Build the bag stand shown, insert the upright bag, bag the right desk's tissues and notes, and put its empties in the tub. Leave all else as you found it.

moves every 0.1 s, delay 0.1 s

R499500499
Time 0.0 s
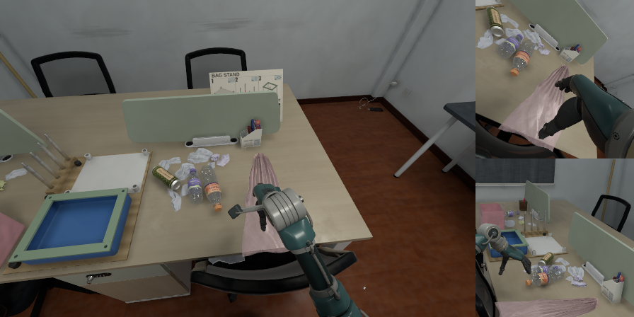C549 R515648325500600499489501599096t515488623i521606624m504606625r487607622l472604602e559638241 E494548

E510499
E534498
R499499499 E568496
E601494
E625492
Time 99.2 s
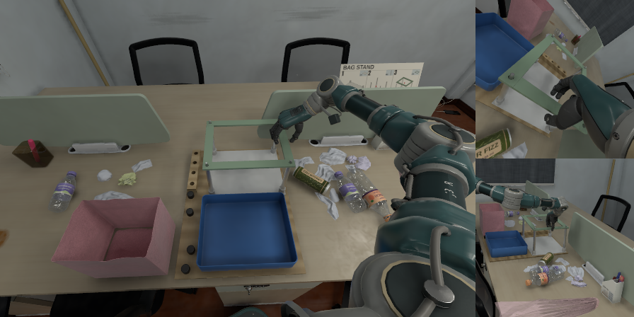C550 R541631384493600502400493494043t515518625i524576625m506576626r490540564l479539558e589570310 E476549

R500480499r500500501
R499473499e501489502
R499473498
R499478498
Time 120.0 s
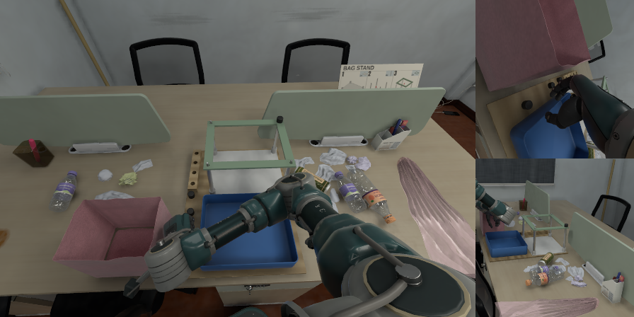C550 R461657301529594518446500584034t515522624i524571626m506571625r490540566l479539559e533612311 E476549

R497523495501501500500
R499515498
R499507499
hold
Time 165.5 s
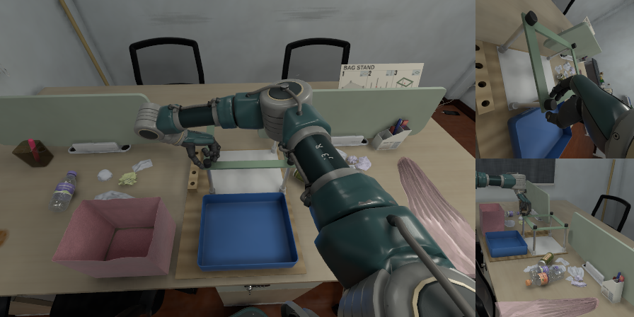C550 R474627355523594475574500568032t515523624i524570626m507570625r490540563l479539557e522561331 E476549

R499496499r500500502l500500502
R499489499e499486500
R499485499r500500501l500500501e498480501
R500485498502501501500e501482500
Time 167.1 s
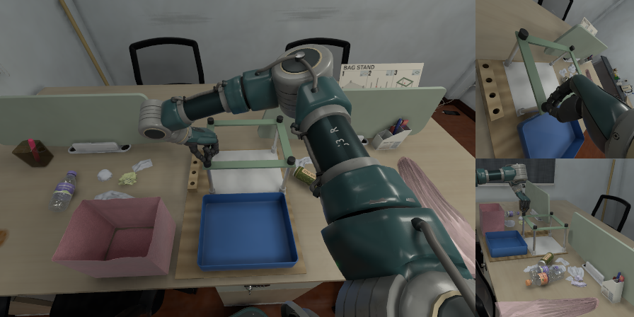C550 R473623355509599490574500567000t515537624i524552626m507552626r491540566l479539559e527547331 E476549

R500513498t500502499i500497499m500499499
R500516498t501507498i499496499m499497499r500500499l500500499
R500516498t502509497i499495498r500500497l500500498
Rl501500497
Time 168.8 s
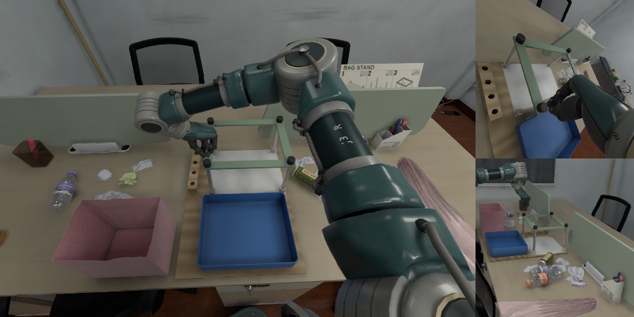C550 R473617355510599490574500567000t513539624i523545624m506549625r490542558l478541552e528544331 E476549

Rr500501499
Rt502504499i500503501m500499500
R498500496500499500500t502502499i502507502m500502500r500500501l500500501
R492500492500497501500t501486503i505521505m501518504l501499502
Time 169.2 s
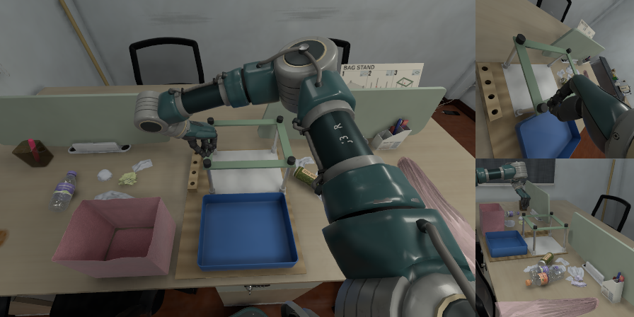C550 R473617355510599490574500567000t513539624i523546624m506549625r490543556l478541551e527543331 E476549

R483501485499493502500t502464502i505542504m501540504r500499504l501498505
R473501477498489503500t501454500i501550501m500548501r500498507l501497505
R465502471498486503500t501462496l500499506
R459502467497483504500i497525495m500522496r500500504
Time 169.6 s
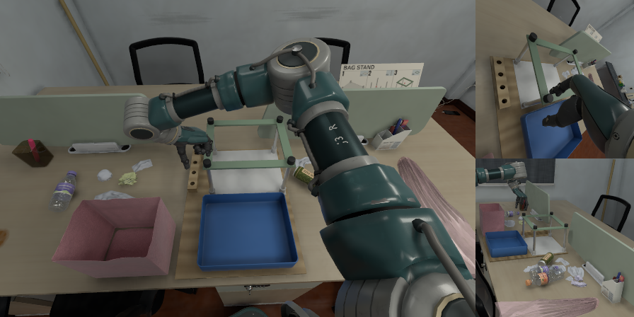C550 R465618349508599489566503575073t515502626i526588629m507592629r490541562l479539556e524544330 E476549

R457502465497482505500r500500502l500500502e474500495
R456502463497482505500r500500502
R456502463497482505500t500499500
R456503463497481505500i500502499
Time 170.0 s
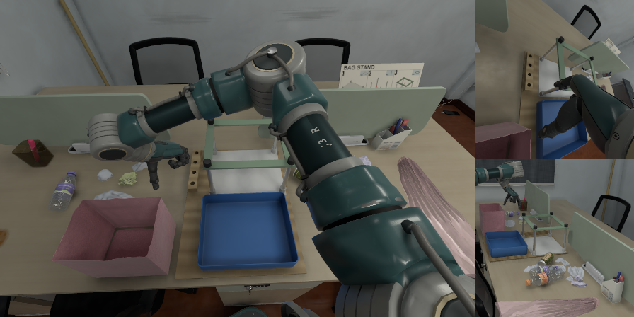C550 R448618335505599487545510589096t515488623i524604625m507606625r490541565l479539559e514544329 E476549

R456502465497481505500
R456502464497482505500e472504490
R457502465497483504500i500503499e473503489
R460502467497483504500e475504489
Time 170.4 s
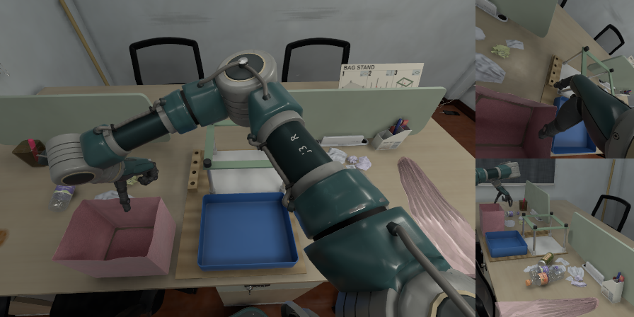C550 R430620321503598483520516597096t515488623i524602625m507607625r490541566l479539559e503546325 E476549

R464502470497485504500e478509490
R471501475498488504500e482515492
R477501480499490503500e487517494
R485501487499493502500e493517497
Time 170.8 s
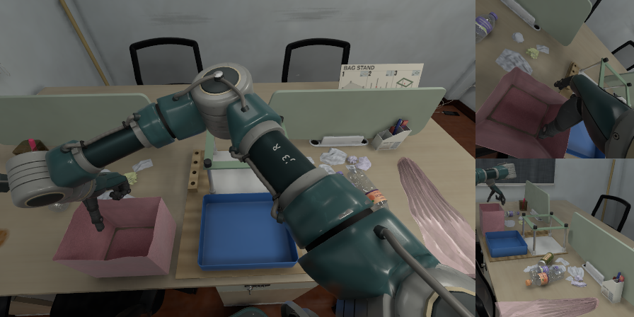C550 R417621310502598480500520598096t515488623i524604625m507607625r490541566l479539559e494550321 E476549

R491500492499496502500e495513498
hold
R499500498
hold
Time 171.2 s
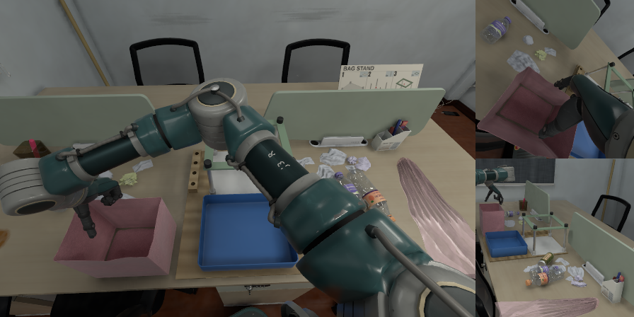C550 R413622307501598479494521598096t515488623i524604625m507607625r490541566l479539559e492555320 E476549

R500500499
hold
hold
R501500499
hold
R501500499
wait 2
Ri500502499
Rt500496498i500507497m499502498r500499502
Rt500487494i499516491m499510494r499504520l501499510
Rt499481489i498522486m498516490r496530544l498512535
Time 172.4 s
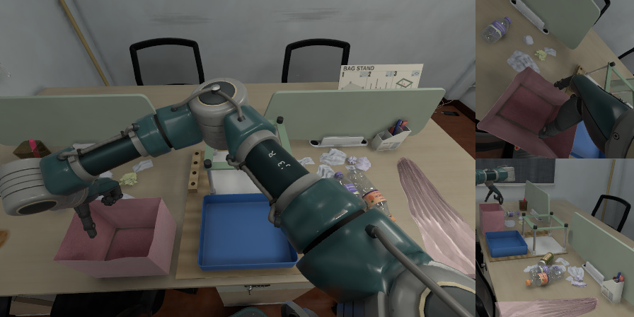C550 R413622307501598479494521598096t515487623i523604625m507607625r490540566l479539559e492555320 E476549

Rt498481487i498521484m498517488r496572542l493550544
Rt499488490r495583518l487581518
Rt501495494m499509492r501556498l492574490
Rt501498497l497538482
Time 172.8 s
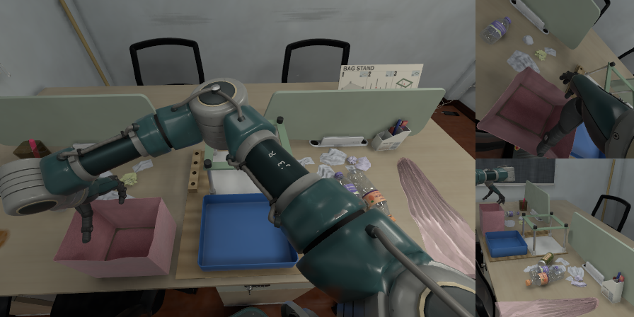C550 R413622307501598479494521598096t514466610i521627609m504625613r486603616l472584606e492555320 E476549

Rt501499498r502510494l502511490
R500502500l501504495
R499510501501499500500e499515499
R497520501e500525499
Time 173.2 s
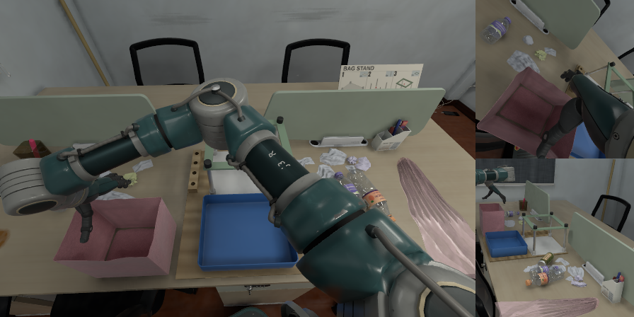C550 R413622308501598479494521598096t515464606i521629607m504630608r487629605l470622587e492555320 E476549

R498526500500499499500e501533498
R498525497500499500500e499532496
R500520490e499531495
R501512483e500525495
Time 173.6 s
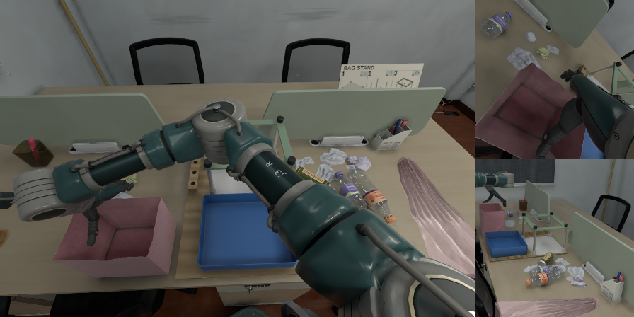C550 R412630308502598479493521598096t515464606i521629607m504630608r487631604l470624585e492566319 E476549

R502505478
R502503479501500500500
R501503484503500500500e495507495
R501504491506500500500e495510494
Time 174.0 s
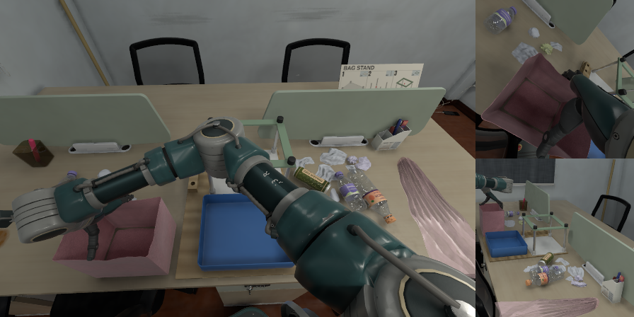C550 R413634301502598480492520598096t515464606i521629607m504630608r487631604l470624585e491573318 E476549

R501506495508500500500e496515493
R500507497509500501500e495516492
R500507498510500501500e497515493
R500506499509500501500e497511494
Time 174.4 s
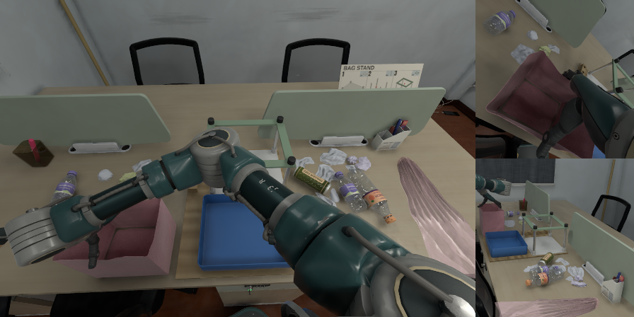C550 R413636299501599490492510599096t515464606i521629607m504630608r487631604l470624585e489578315 E476549

R500505503507500500500e499509496
R500503507505500500500e502508498
R500502509e505508500
R500502508t500504504i500496504m500496504r500496504l502496505e505507500
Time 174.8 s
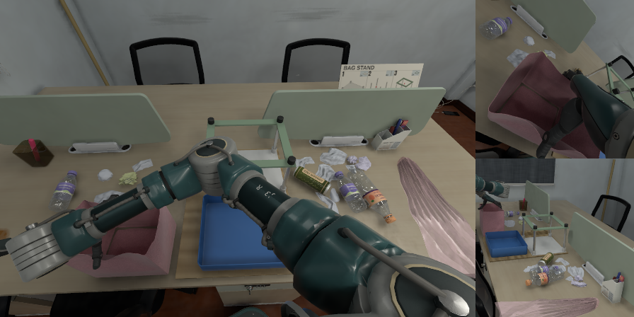C550 R413638301501600500492500600096t515464606i521629607m504630608r487631604l470624585e489583313 E476549

R500503505t500509508i500491508m500491508r500491508l502491509
R500504502t500511510i500488510m500488510r500489510l502489511
R500504500t500510507i500487509m500488509r500488509l501488510
R500504499t500508505i500486509m500487508r500487508l500489508
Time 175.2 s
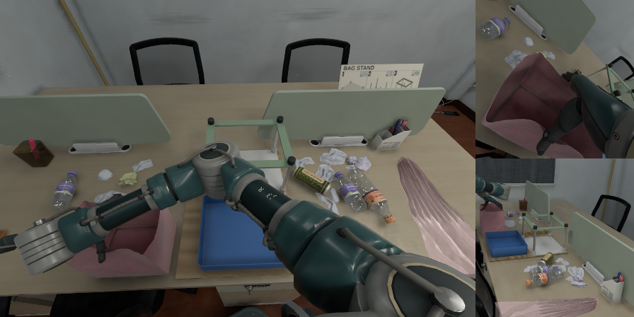C550 R413640303501600500492500600096t515471613i521622614m504622615r487623611l472615595e490584313 E476549

R500504499i500487507m500487507r500487507l500491506
R500504499t500504503i500487506m500488505r500488505l500491506
R501504499t500504502i500487503m500489502r500489503l500492504
R501504499t500507504i500490502m500489501r500490501
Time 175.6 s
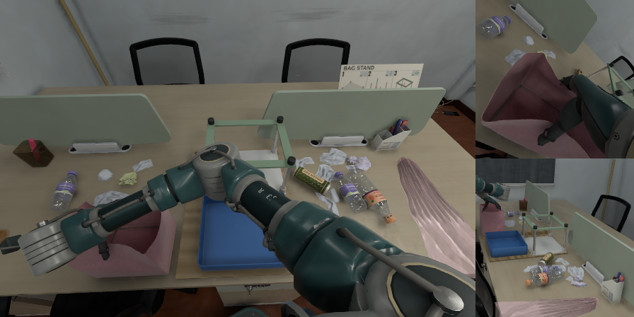C550 R413641303500600500492500600096t515480619i521606624m504607625r487607621l472603603e490585313 E476549

R501504499t500509504i500490500m500488500r500488500l500493503
R500503500t500512504i500490499m500488500r500489500l500494502
R500504499t500513502i500490499m500489500r500488500l500494501
R500503499i500496500m500495500r500495500e502508498
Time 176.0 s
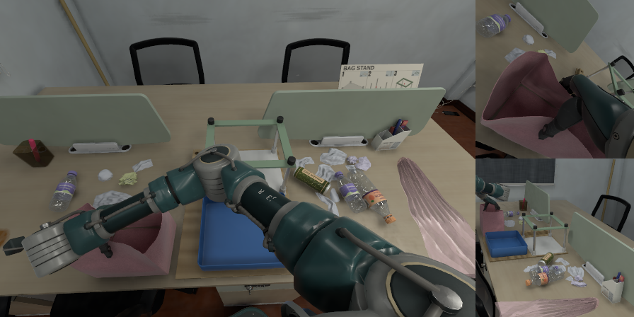C550 R413643303501600501492500600088t515489623i521591626m504592625r487593622l473590609e490586312 E476549

R500502499t500510500i500497500m500496500r500496500
Rt500512500
Rt500512501i500492500m500496500r500493500l499498499
Rt501527499i500483499m500490499r500491500l499495499
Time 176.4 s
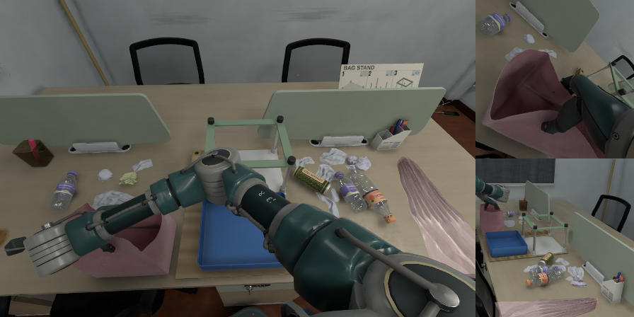C550 R413644303501600500492500600068t515503624i521585625m504585625r487586622l474584611e490588312 E476549

Rt503540493i499474496m500485498r500490500l499493499
Rt503538489i499476495m500484497r500491500l500493499
Rt503529488i499478494m500482497r500488500l500489499
Rt501516492i500484496m500484498r500485500l500486500
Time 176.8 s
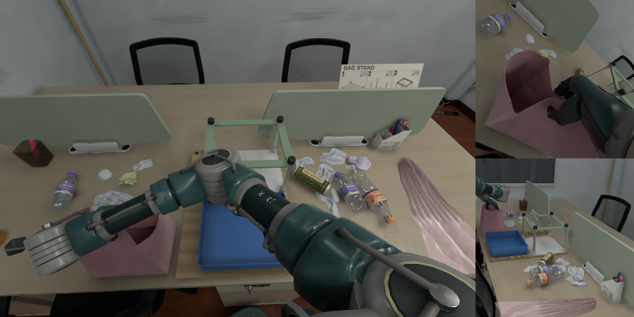C550 R413644303500600500492500600010t517541620i520561622m504571623r487575622l472577610e490588312 E476549

Ri500485496m500488499r500487500l500487500
Rt502514494i500483495m500491499r500489500l500490500
Rt502516492i499481493m501490497r500492500l500492500
Rt502518491i499480492m501490497r500493500l500494500
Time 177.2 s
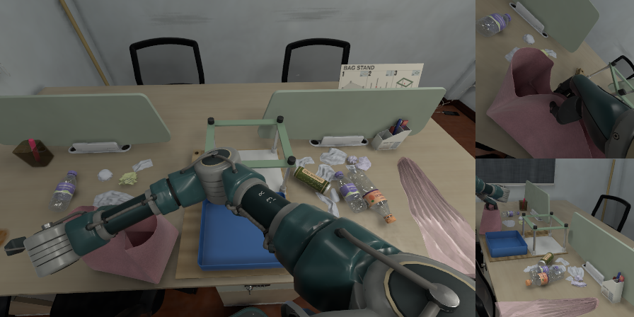C550 R413644303500600501492500600000t517545618i521557624m504557623r487558622l472560609e490588312 E476549

Rt502520490i500479491m501489496r500494499l500494500
Ri501478491
Rt502522489i499477491m500489496r500497500l500496500
Rt502523488i498476490m500488495r500497500
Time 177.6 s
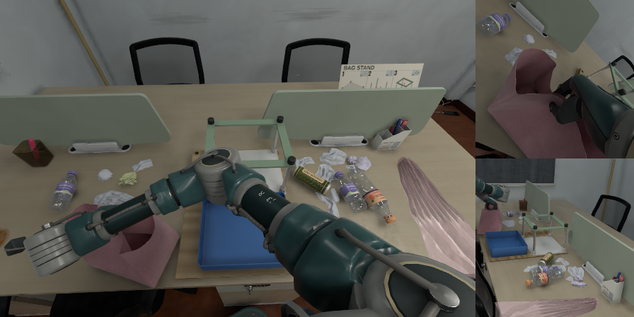C550 R413644303500600501492500600000t518544619i521556625m505556624r487551621l472554609e490588312 E476549

Rm500488495r500497500l501497500
Rt502525487i497475489m500491496r500497500l501497500
R500497499m501492497
R500489499t502526486i497474488m501492497
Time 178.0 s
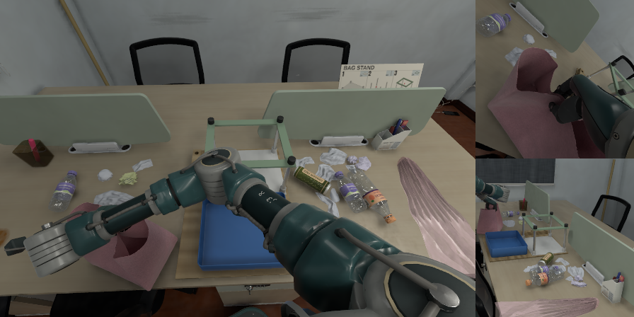C550 R413644303500600500492500600000t518544620i522555626m504549623r487548622l473550610e490588312 E476549

R501478499i496473488m501492497
R501466499t503527485m500491496
R501459499t503528484i497473487e498480507
R500454499t503530484i496472487m501491496e495467509
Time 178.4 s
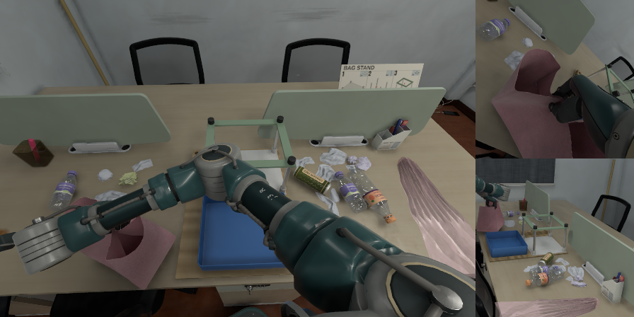C550 R413636303500600500492500600000t517543621i522554627m504547624r487547622l473549610e490585313 E476549

R500453499e493453510
R500453499i496472486e496449510
R500453499t504532483i496471486m502491496e497446507
R501454498t504532482m502491495e498447504
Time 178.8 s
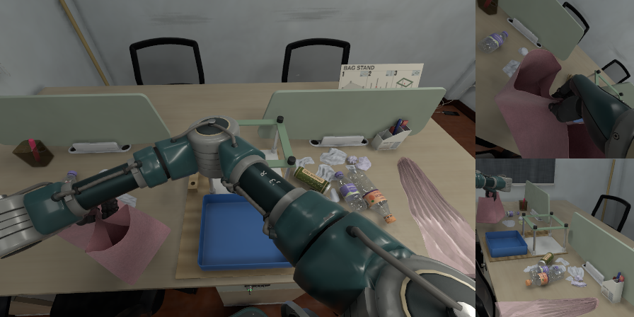C550 R413617304500600501492499600000t517543622i522554627m503546624r487547622l473549610e488569317 E476549

R501456499e499448500
R500462498e502456499
R500469499m499489493e501465497
R500478499e501474497
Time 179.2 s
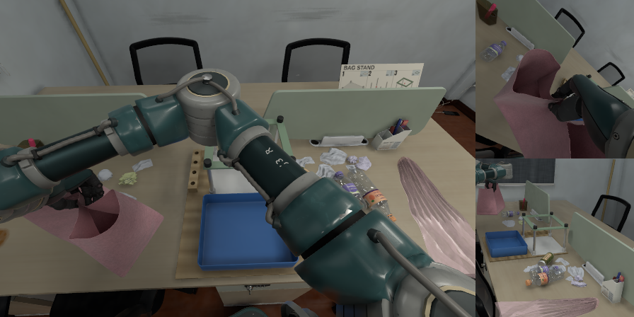C550 R413600303500600501492499600000t518543622i523554627m506547626r487547622l473549610e488548317 E476549

R500487499e502483498
hold
hold
hold
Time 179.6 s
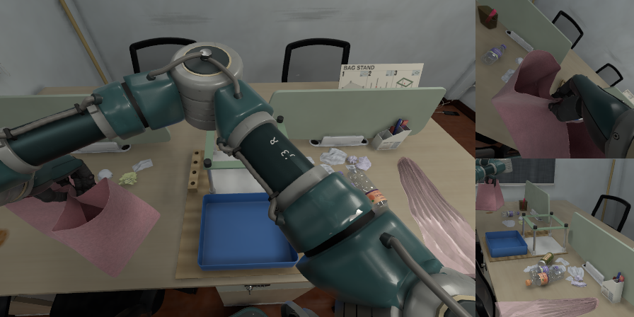C550 R413593303500600500492500600000t517543622i522554627m504547625r487547622l473549610e488540316 E476549

hold
R501499499
hold
hold
hold
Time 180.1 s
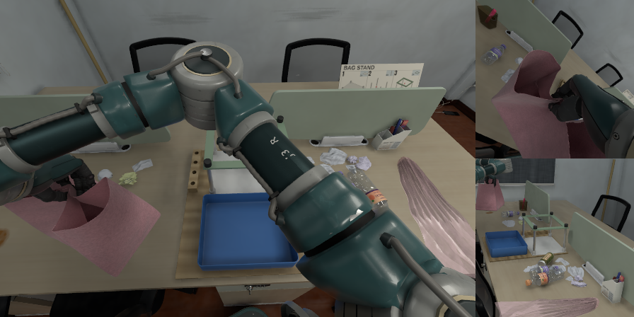C550 R413593303500600500492500600000t517543622i522554627m504547625r487547622l473549610e488540316 E476549

R507499505500499500500
R514497512500497500500
R525495521500496500500
R533493527500494500500
R539492532500493500500e551494522
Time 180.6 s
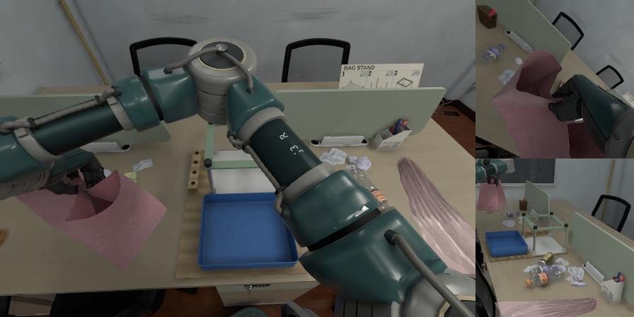C550 R420592310501600500488500599000t517543622i522554627m504547625r487547622l473549610e500540323 E476549

R542492535500493500500e557494520
R543492536500493500500e560497517
R543493536500493500500e561501513
R542493536500493500500e560501508
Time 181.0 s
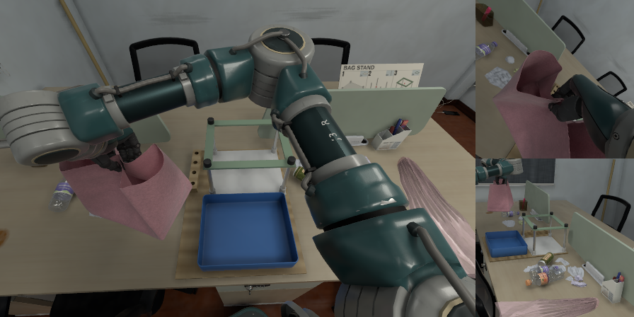C550 R434590322500600500479500598000t517543622i522554627m504547625r487547622l473549610e517538328 E476549

R542494535500493500500
R542494535500494500500
R542494535500494500500
R542495535500494499500
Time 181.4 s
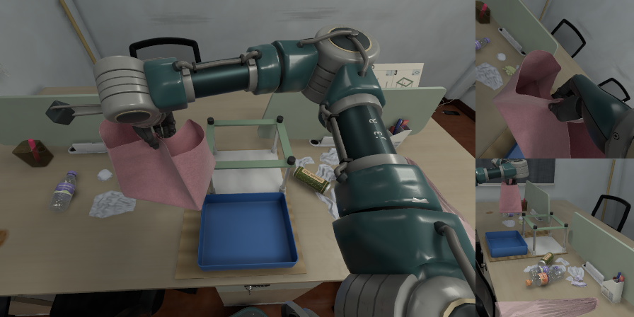C550 R451587337500600500470500595000t517543622i522554627m504547625r487547622l473549610e541539330 E476549

R543495535501494499500e551507490
R543496535501495500500e550507487
R543496534500495500500e546506485
R543497534500495500500e542509484
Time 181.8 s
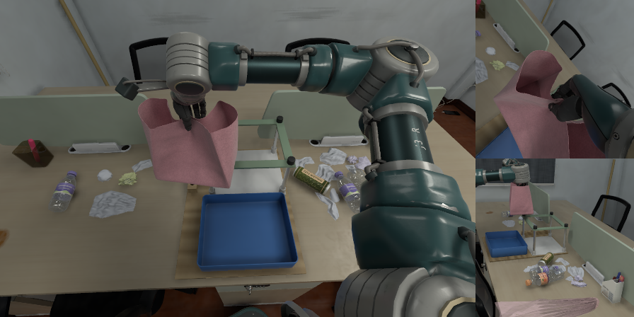C550 R469586352500600500462500593000t517543622i522554627m504547625r487547622l473549610e562542326 E476549

R543497535500496500500e539508483
R544498535501496500500e534508483
R543498534501496500500e529507484
R540498532501496500500e523506486
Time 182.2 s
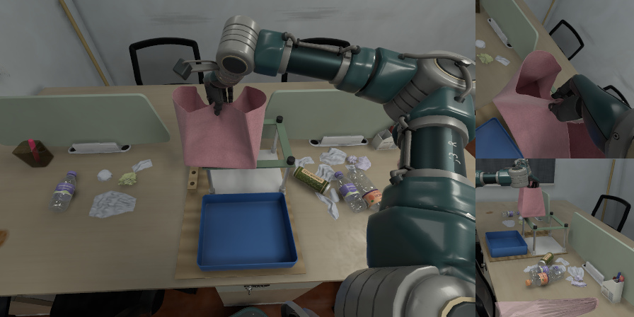C550 R486585366500600500456500590000t517543622i522554627m504547625r487547622l473549610e577545320 E476549

R537498529500496500500
R531498523500497500500
R524498518500498500500
R515499512
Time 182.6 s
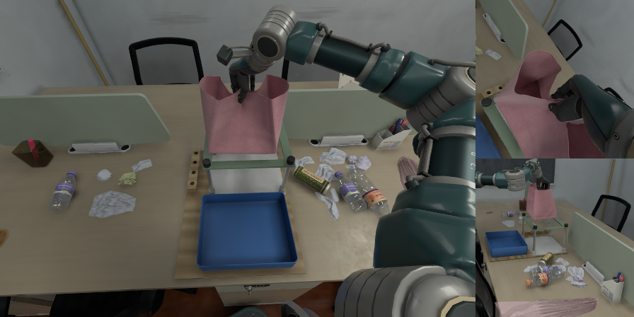C550 R502584379500600500451500587000t517543622i522554627m504547625r487547622l473549610e585547315 E476549

R510499507501499499500
R504499502
hold
R499499499500500500500
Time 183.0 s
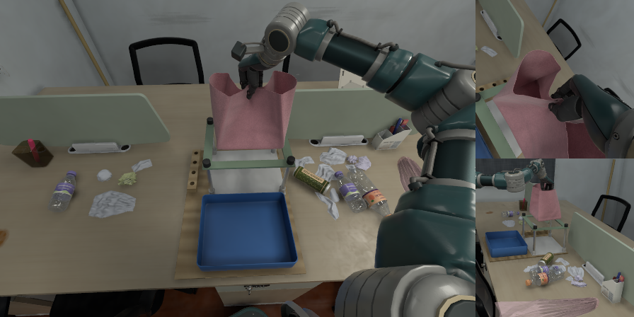C550 R507584383500600500450500587000t517543622i522554627m504547625r487547622l473549610e586548314 E476549

hold
hold
hold
hold
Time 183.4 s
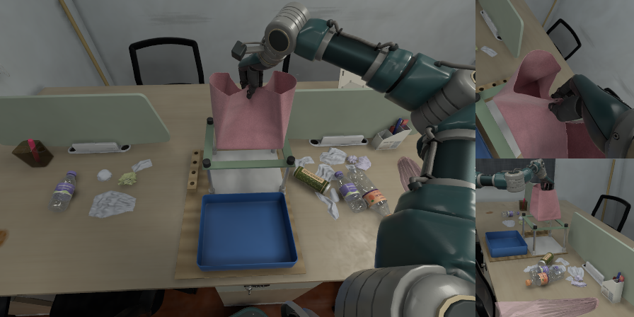C550 R507584383500600500450500587000t517543622i522554627m504547625r487547622l473549610e586548314 E476549

hold
R499498497
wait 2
R499499498
hold
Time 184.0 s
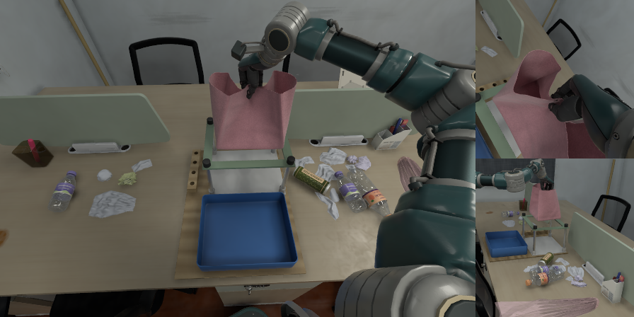C550 R507584383500600500450500587000t517543622i522554627m504547625r487547622l473549610e586548314 E476549

hold
R497504498500499500500
R496510498500498500500
R495513497500497500500
R496512497
R497510497500498500500
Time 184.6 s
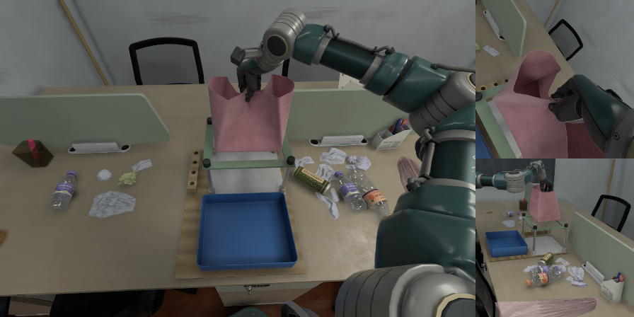C550 R505587382500600500448500585000t517543622i522554627m504547625r487547622l473549610e586549314 E476549

R498507498
hold
hold
hold
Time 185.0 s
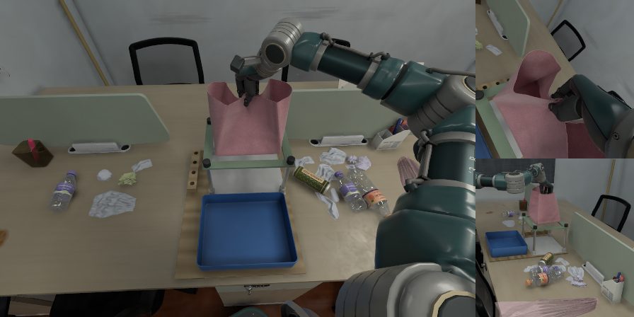C550 R505590382500600500447500585000t517543622i522554627m504547625r487547622l473549610e586550314 E476549

hold
hold
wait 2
R499505498
R499511498
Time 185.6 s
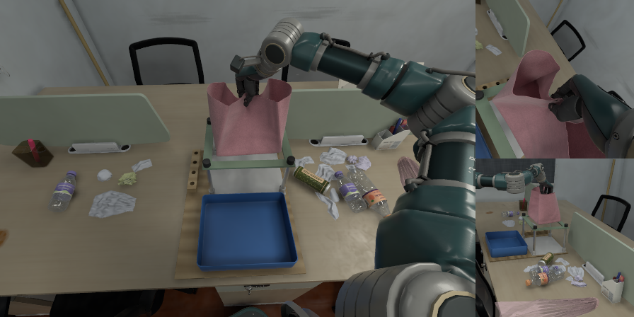C550 R505590382500600500447500585000t517543622i522554627m504547625r487547622l473549610e586550314 E476549

R499516498
R499518499
R499522498
R500527498e500505500
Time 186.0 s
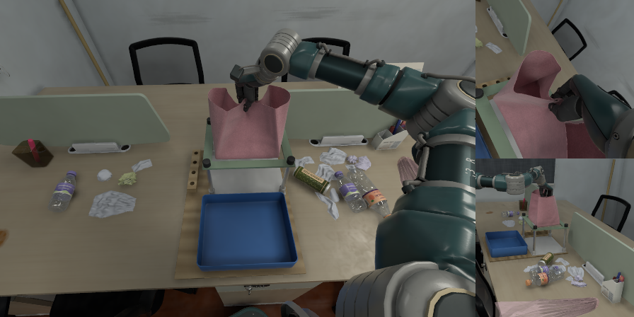C550 R504596382500600500447500585000t517543622i522554627m504547625r487547622l473549610e586552314 E476549

R499533498
R499540499
R499545498
R500545499
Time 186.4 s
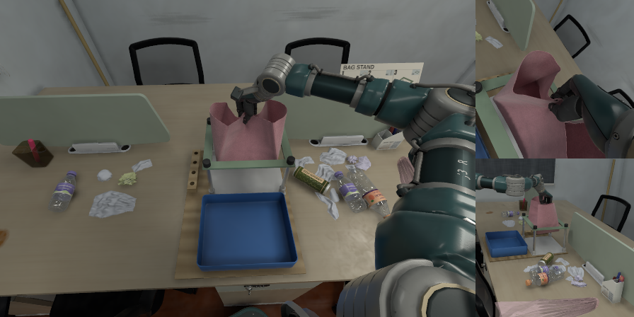C550 R504610382500600500447500585000t517543622i522554627m504547625r487547622l473549610e586555315 E476549

R499543499
R499540499
R499533498e495509503
R500526498e495506503
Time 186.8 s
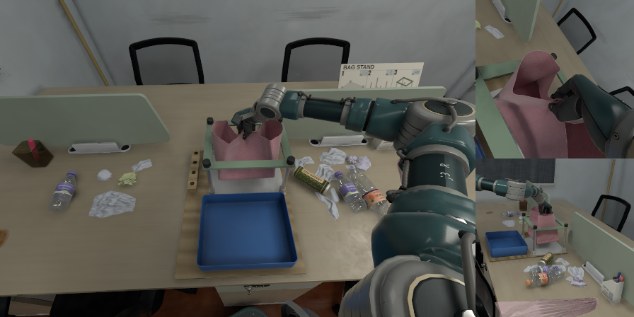C550 R504629382500600500447500585000t517543622i522554627m504547625r487547622l473549610e584562316 E476549

R499519499
R500517498
R500513498
R500510499
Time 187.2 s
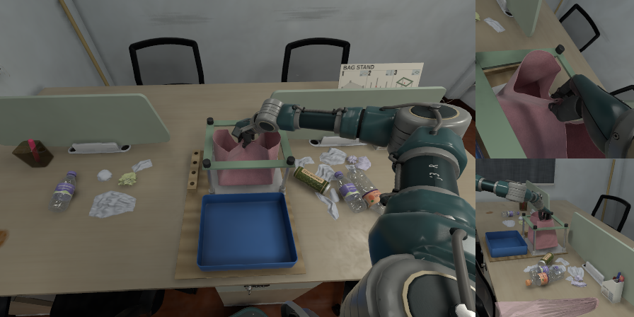C550 R504637382500600500447500585000t517543622i522554627m504547625r487547622l473549610e583564316 E476549

R499505499
hold
R499499498
hold
hold
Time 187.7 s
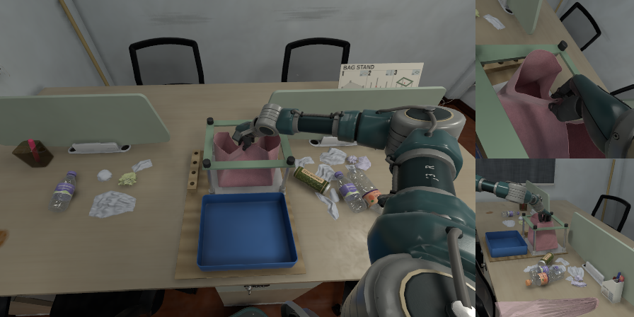C550 R504640382500600500447500585000t517543622i522554627m504547625r487547622l473549610e582565316 E476549

hold
Rt502526486i497476489m501495496r500504501l498504501
Rt499501499i499502500m499515502r498520503l495517503
Rt498469503i499528500m499536502r499537502l497536501
Rt498457503i499536499m499540502r500539499l501538497
Rt499459502i499533498m500529499
